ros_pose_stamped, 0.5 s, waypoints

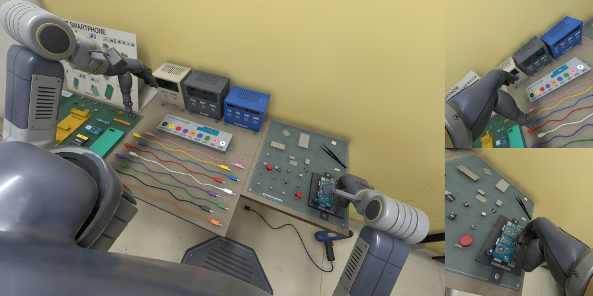R 409 -231 23, 3 -1 -100, 100 -8 3, 0, tips 18 35 106, 19 55 108, 7 45 64, -10 42 57, -22 41 52. L 390 393 236, 0 0 -100, -100 0 0, 96, tips 15 12 123, 21 -106 124, 4 -106 125, -13 -107 122, -28 -104 102. Base. Camera 98 28 571, 52 21 -83, 37 -93 0
right_pose: {position: {x: 0.4093, y: -0.2308, z: 0.0233}, orientation: {x: 0.733, y: 0.680, z: 0.010, w: 0.013}}
right_gripper: {position: 0.0000}
right_thumb: {thumb_x: 0.0176, thumb_y: 0.0350, thumb_z: 0.1064}
right_index: {index_x: 0.0187, index_y: 0.0548, index_z: 0.1079}
right_middle: {middle_x: 0.0067, middle_y: 0.0446, middle_z: 0.0644}
right_ring: {ring_x: -0.0104, ring_y: 0.0419, ring_z: 0.0575}
right_little: {little_x: -0.0218, little_y: 0.0413, little_z: 0.0518}
left_pose: {position: {x: 0.3900, y: 0.3928, z: 0.2355}, orientation: {x: 0.707, y: -0.707, z: 0.000, w: 0.001}}
left_gripper: {position: 0.0960}
left_thumb: {thumb_x: 0.0150, thumb_y: 0.0120, thumb_z: 0.1231}
left_index: {index_x: 0.0211, index_y: -0.1057, index_z: 0.1242}
left_middle: {middle_x: 0.0040, middle_y: -0.1062, middle_z: 0.1253}
left_ring: {ring_x: -0.0125, ring_y: -0.1069, ring_z: 0.1215}
left_little: {little_x: -0.0282, little_y: -0.1044, little_z: 0.1022}
base: {forward: 0.0000, left: 0.0000, turn_left: 0.000}

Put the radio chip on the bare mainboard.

right_pose: {position: {x: 0.4100, y: -0.2312, z: 0.0201}, orientation: {x: 0.730, y: 0.683, z: 0.010, w: 0.013}}
right_gripper: {position: 0.0003}
right_thumb: {thumb_x: 0.0179, thumb_y: 0.0391, thumb_z: 0.1046}
right_index: {index_x: 0.0196, index_y: 0.0518, index_z: 0.1064}
right_middle: {middle_x: 0.0067, middle_y: 0.0448, middle_z: 0.0650}
right_ring: {ring_x: -0.0105, ring_y: 0.0421, ring_z: 0.0573}
right_little: {little_x: -0.0214, little_y: 0.0413, little_z: 0.0517}
left_pose: {position: {x: 0.3900, y: 0.3927, z: 0.2355}, orientation: {x: 0.707, y: -0.707, z: 0.000, w: 0.001}}
base: {forward: -0.0001, left: 0.0000, turn_left: 0.000}
